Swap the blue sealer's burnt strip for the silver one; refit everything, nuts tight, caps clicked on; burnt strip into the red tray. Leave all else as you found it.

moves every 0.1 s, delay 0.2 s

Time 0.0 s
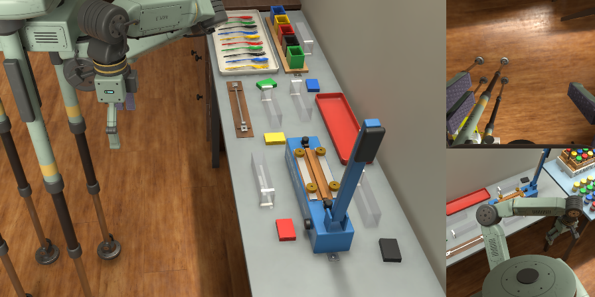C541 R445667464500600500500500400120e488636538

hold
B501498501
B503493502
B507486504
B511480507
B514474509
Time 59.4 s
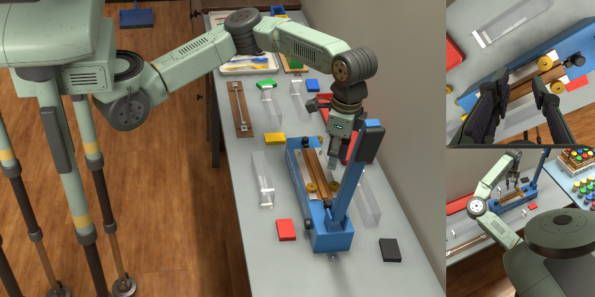C541 R564695471500600500449500414032e515654543

R500518493500508500500
R500516499
R500513501500500500482
R500507501
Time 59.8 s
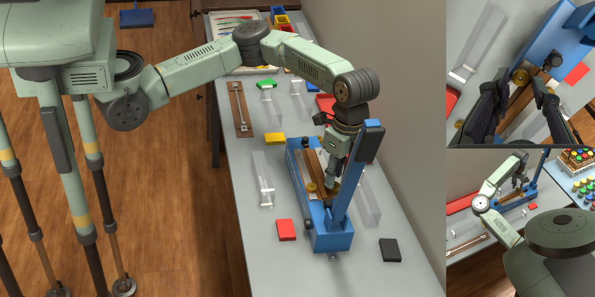C541 R564703462500600500424500435032e519659538

hold
R500500500
hold
hold
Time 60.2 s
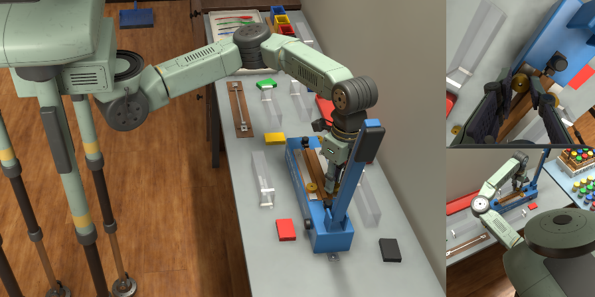C541 R564705463499600500424500435024e519660539

hold
hold
hold
R501500500500483499500
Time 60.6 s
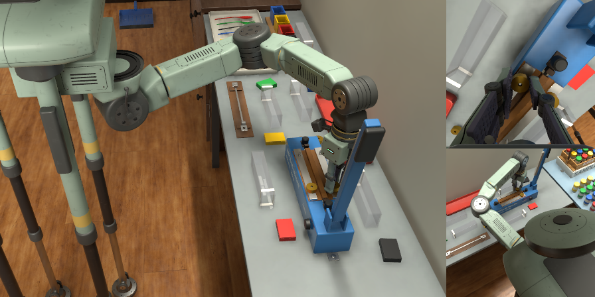C541 R564705463500600500424500435023e519660539

R501500500500465499500
R501500500500451500500
R501500500500444500500
R501500501500441500500
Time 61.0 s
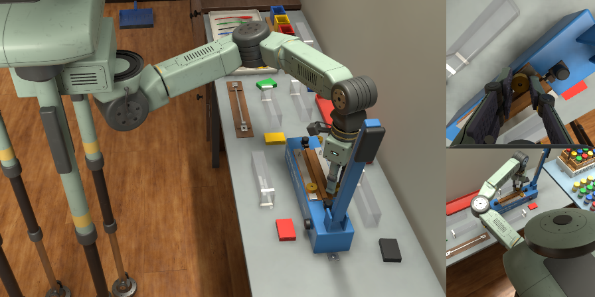C541 R564705462500600500449500414023e518659539

R501500501500441499500
R500500501500440499500
R500500501500440500500
R500500501500440500500
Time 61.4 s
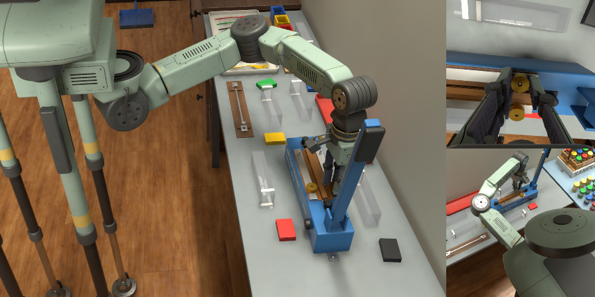C541 R564705462500600500541500409023e517654539

R500500501500440500500
R500500501500442500500
R500500501500441500500e499497500
R500500501500440500500
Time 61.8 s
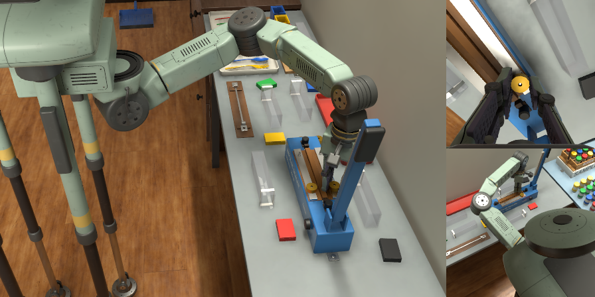C541 R564705462500600500593500462023e516650538

R499500501500441500500e499497500
R499500501500441500500e500501501
R499500501500440500500
R499500500500441500500e501502500
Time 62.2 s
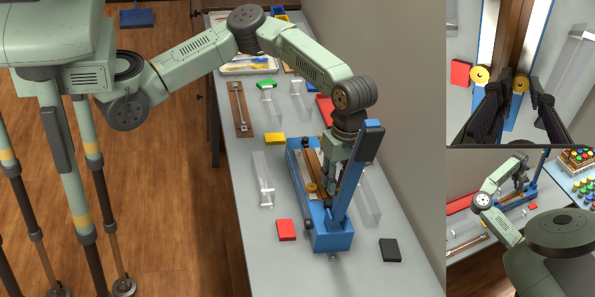C541 R565705462500600500588500547023e515648538

R499500500500441500500e501503500
R499500500500442500500
R499500500500441500500e500500500
R499500500500440500500e501502501
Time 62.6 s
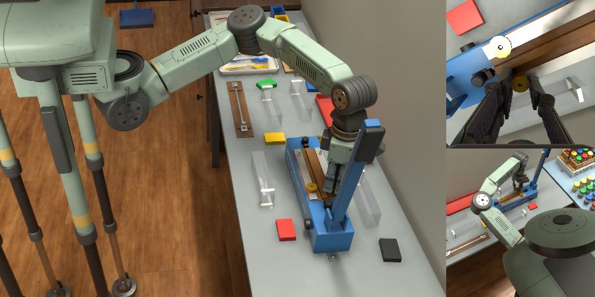C541 R564705463500600500512500599023e515648538

R499500500500441500500e500500500
R500500500499441500500e501503500
R500500500499440500500
R500500499499440500500e500499500
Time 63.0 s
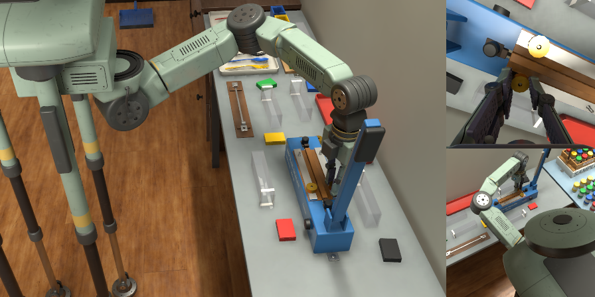C541 R564705463500600500441500580023e515648538

R500500499500442500500e501502500
R500500499500449500500
R500500500500458500510
R501500500500475500509
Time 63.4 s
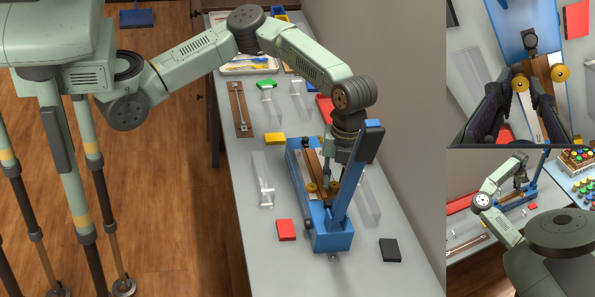C541 R564705463500600500400500507023e515648538

hold
R500500500
hold
hold
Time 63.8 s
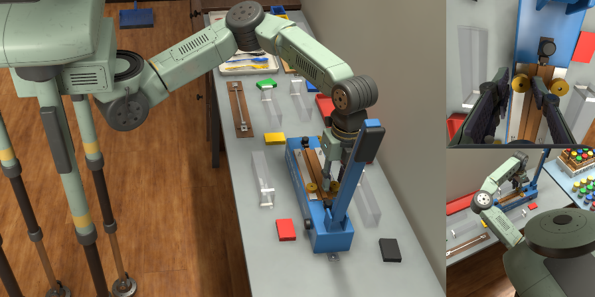C541 R564705463500600500403500477032e514646538

hold
R500500500500523500500
R500500500500547500500
R500500500500559500500e506517502
R500500500500561500500
R500500500500562500500
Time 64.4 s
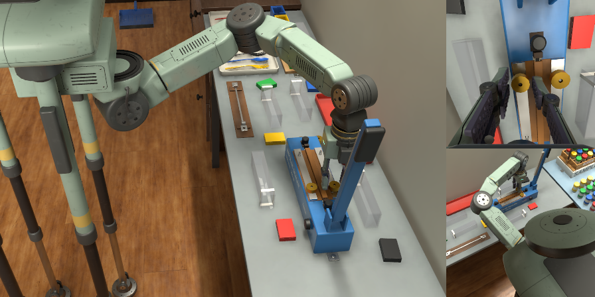C541 R564705463500600500400500510032e515648538

R500500500500561500500
R500500500500560500500
R500500500500560500500
R500500499500560500500
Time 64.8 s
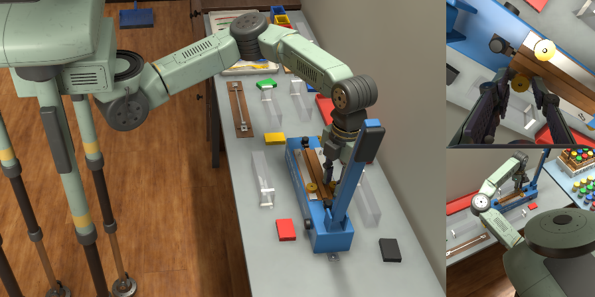C541 R564705463500600500455500589032e517656539

R500500500500561500500
R500500500500561500500
R500501500500560500500
R500500500500561500500e500499500
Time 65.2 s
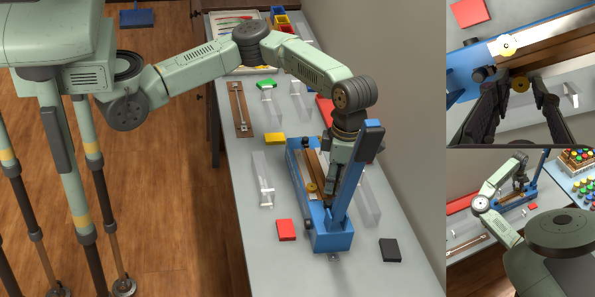C541 R564705463500600500532500595032e518659539

R500500500500560500500
R500500500500560500500
R500500500500561500500
R500500500500561500500e498495501
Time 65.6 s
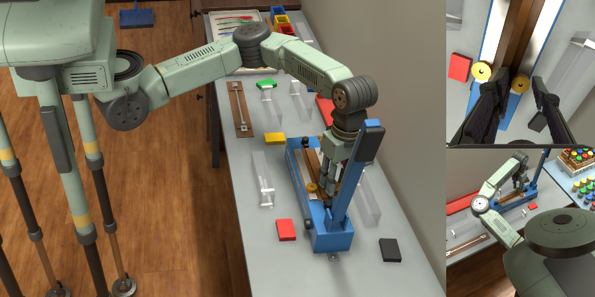C541 R564705463500600500593500536032e518660539

R500500500500562500500
R500500500500561500500
R500500500500562500500
R500500500500559500500e499498501
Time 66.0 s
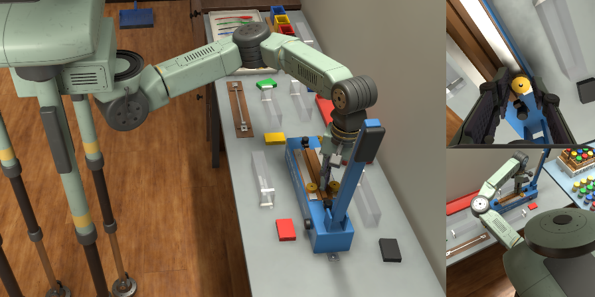C541 R564705463500600500586500450032e518660539

R500500500500554500482e498491500
R500500500500534500500
hold
R500500500500502500500
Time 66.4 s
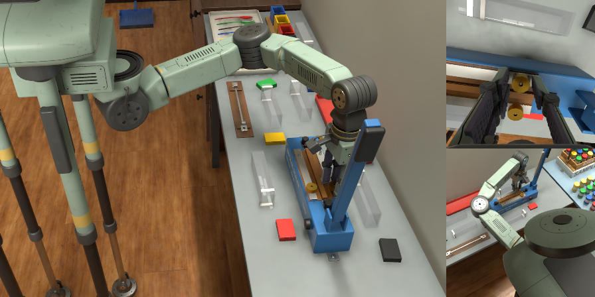C541 R564705463500600500511500401028e518660539

hold
hold
R500500501500496500500
R500500501500476500500
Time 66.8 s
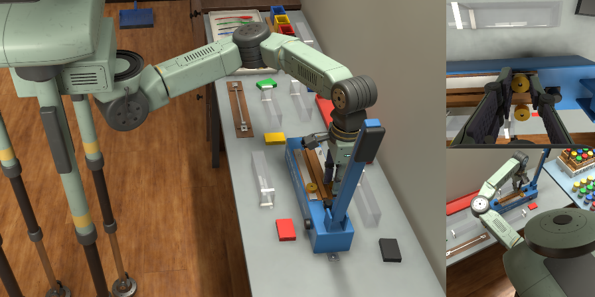C541 R564705462500600500506500400023e518660539

R500500501500454500500
R500500501500443500500
R500500501500440500500
R500500501500439500500
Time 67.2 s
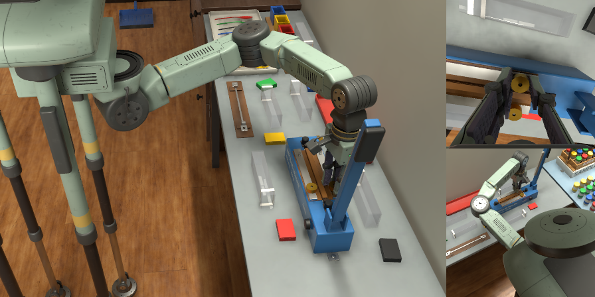C541 R564705462500600500549500413023e518657539

R500500501500439500500
R500500501500439500500
R500500501500437500500
R499500500500438500500e494482498
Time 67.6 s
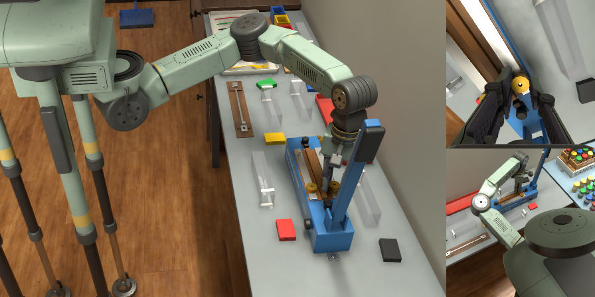C541 R564705462500600500598500481023e516652539

R499500500500439500500e497491499
R499500500500437500500e499499501
R499500500500439500500
R499500500500439500500e500501501
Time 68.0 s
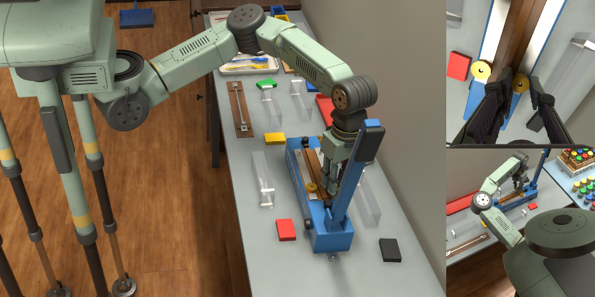C541 R564705463500600500582500557023e515648538

R500500500500438500500
R500500500500438500500e500500500
R500500500500438500500e501504501
R500500500500439500500
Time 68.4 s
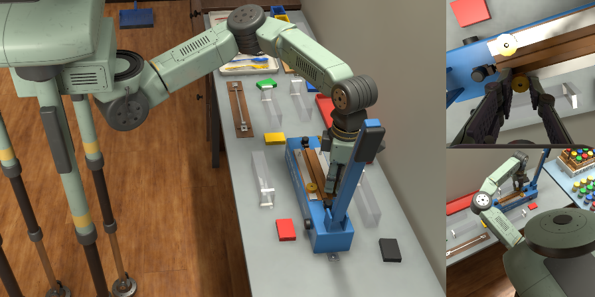C541 R564705463500600500507500600023e515648538

R500500500500439500500e500501501
R500500500500438500500e500501501
R500500500500438500500
R500500500500441500500
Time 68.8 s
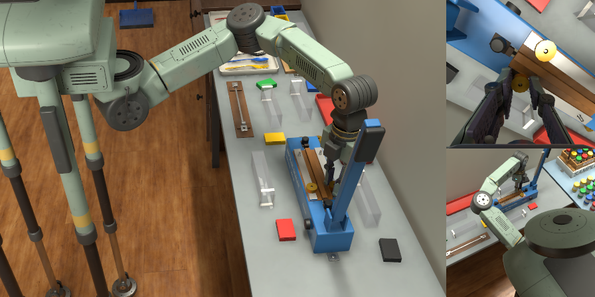C541 R564705463500600500419500558023e515648538

R500500500500445500510
R500500500500465500509
hold
hold
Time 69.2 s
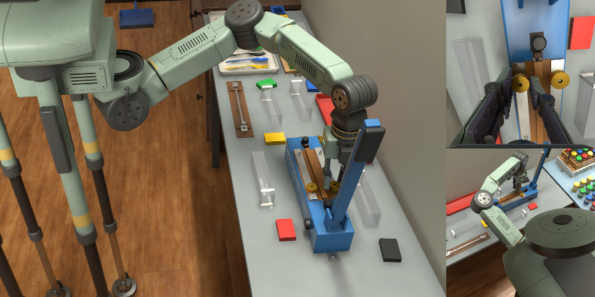C541 R564705463500600500401500489025e514644537

R500500500500500500500
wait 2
R500500500500524500500
R500500500500548500500
R500500500500558500500e506518503
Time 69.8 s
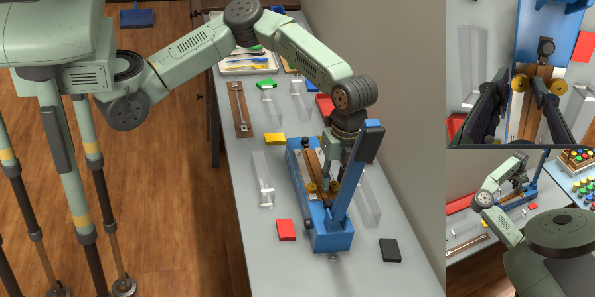C541 R564705463500600500402500480032e513644537

R501500500500560500500
R501500500500560500500
R500500500500561500500
R499500500500560500500
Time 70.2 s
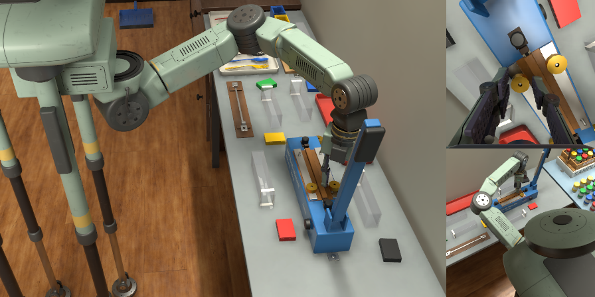C541 R564705463500600500421500561032e516651538

R500500500500562500500
R500500500500560500500
R500500500500561500500
R500500499500562500500
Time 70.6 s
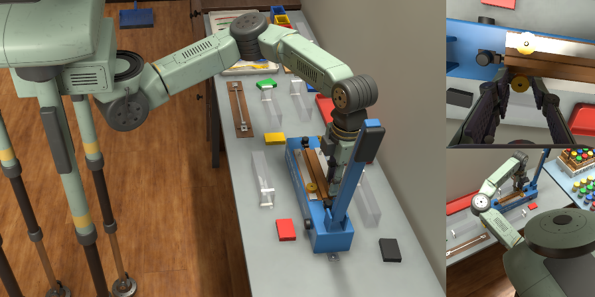C541 R564705463500600500497500600032e517656539

R500500499500561500500
R500500500500560500500
R500501501500560500500
R500501500500561500500e500499500
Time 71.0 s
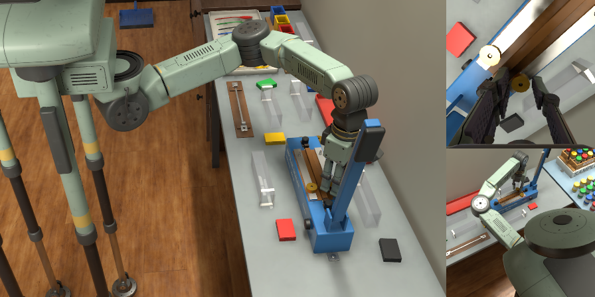C541 R564705462500600500577500564032e518660539

R500500500500561500500
R500499500500561500500
R500500500500562500500
R500501500500560500500e498494501
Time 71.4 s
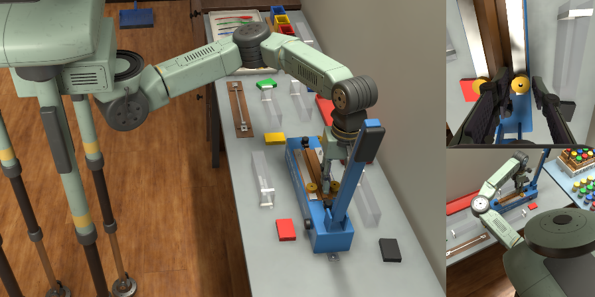C541 R564705463500600500600500492032e518660539

R500500500500561500500
R500499500500560500500
R500500500500554500482
R500501500500535500500
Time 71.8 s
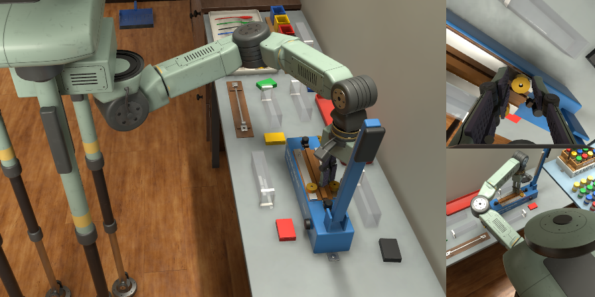C541 R564705463500600500546500411032e519661539

R500500500
hold
hold
hold
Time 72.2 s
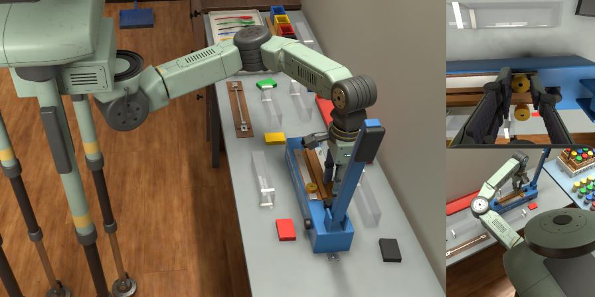C541 R564705462500600500506500400024e519662539

hold
hold
R500500501500496500500
R500500501500477500500
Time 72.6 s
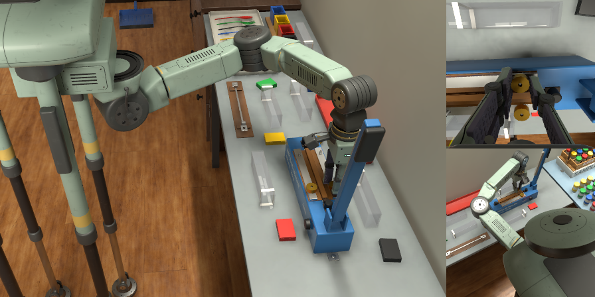C541 R564705462500600500507500400023e519662539

R500500501500455500500
R500500501500442500500
R500500501500440500500
R500500501500438500500
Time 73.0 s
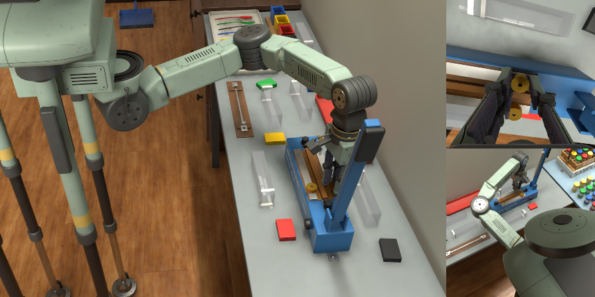C541 R564705462500600500539500408023e519661539

R500500501500437500500
R500500501500438500500
R499500501500439500500
R499500500500437500500
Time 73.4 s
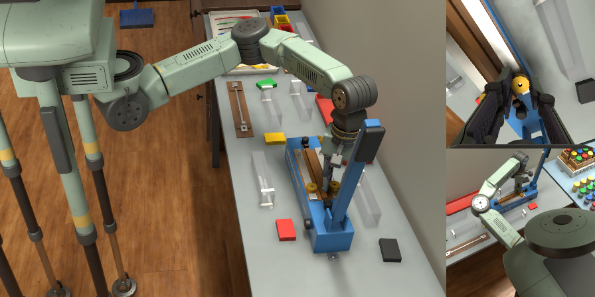C541 R564705462500600500598500482023e517655539

R499500500500439500500
R499500500500439500500
R499500500500438500500
R499500500500438500500e499497500
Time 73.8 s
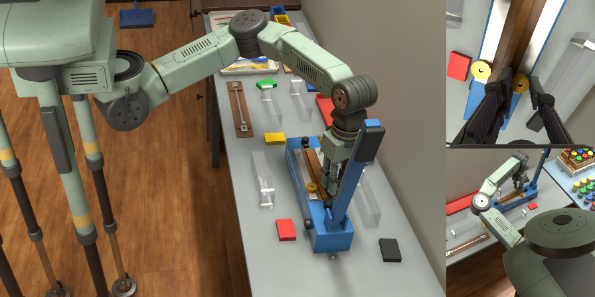C541 R564705463500600500576500565023e515650538

R500500500500440500500
R500500500500440500500e500501500
R500500500500439500500e500502501
R500500500500439500500
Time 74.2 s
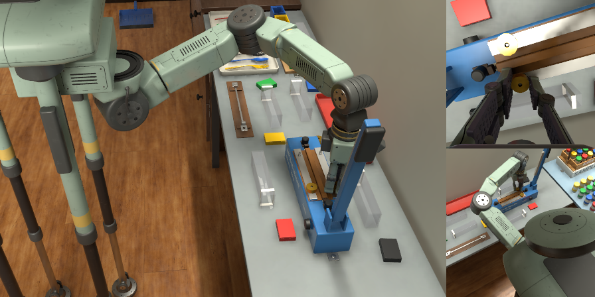C541 R564705463500600500507500600023e515648538

R500500500500438500500e500501501
R500500500500439500500
R500500500500440500500e498493499
R500500500500440500500
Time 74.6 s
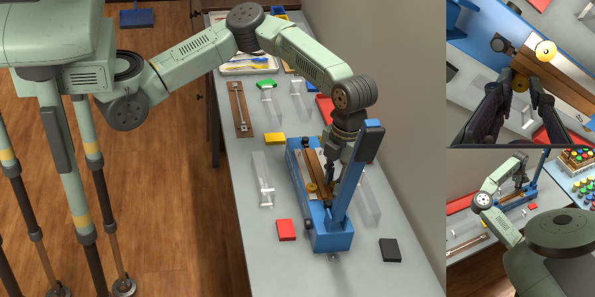C541 R564705463500600500419500559023e515648538

R500500500500445500510
R500500500500466500509
hold
R500500500500498500500
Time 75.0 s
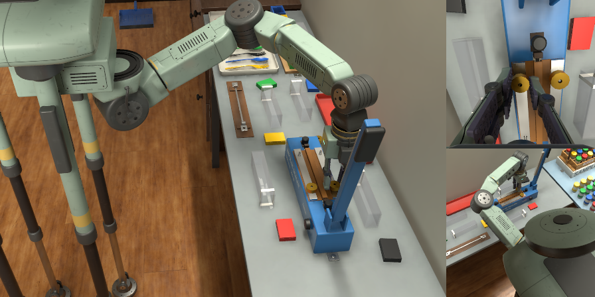C541 R564705463500600500401500488023e513644537

hold
hold
R500500500500524500500
R500500500500548500500
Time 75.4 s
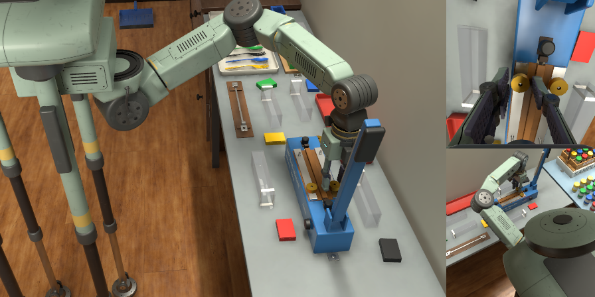C541 R564705463500600500403500477032e513643537

R501500500500558500500
R501500500500559500500
R500500500500560500500
R499500500500562500500e505517502
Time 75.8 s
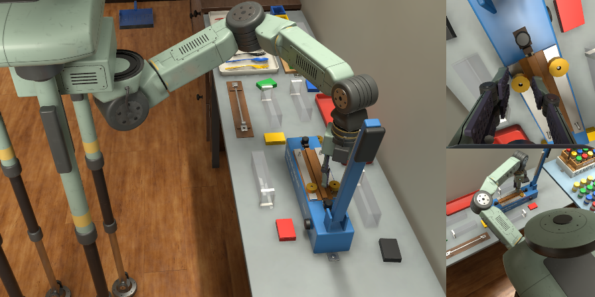C541 R564705463500600500409500542032e514647538

R500500500500560500500
R500500500500562500500
R500500500500561500500
R500500500500561500500
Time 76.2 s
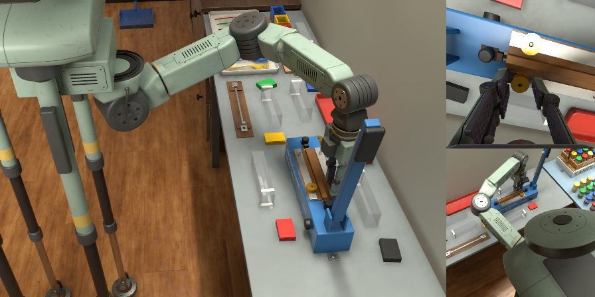C541 R564705463500600500487500599032e517654539

R500500499500562500500
R500500499500561500500
R500500500500562500500
R500500501500561500500
